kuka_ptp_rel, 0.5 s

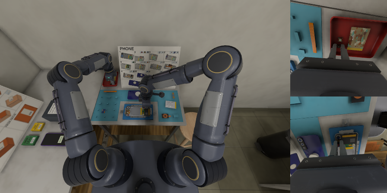R joints -11 48 24 106 -48 51 -21, 401 -6 801, 0 0 -100, -100 1 0, 7. L joints 11 60 14 57 -35 68 -76, 624 253 782, -3 -1 -100, 100 5 -3, 14. Torso joints 442. Base. Head 0 56. Camera 45 1 1443, 56 0 -83, 0 -100 0

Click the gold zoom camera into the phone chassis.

R: PTP_REL {A1 -0.10, A2 0.42, A3 -0.26, A4 -0.03, A5 -0.23, A6 -0.31, A7 0.17}
R: GRIP(13.9)
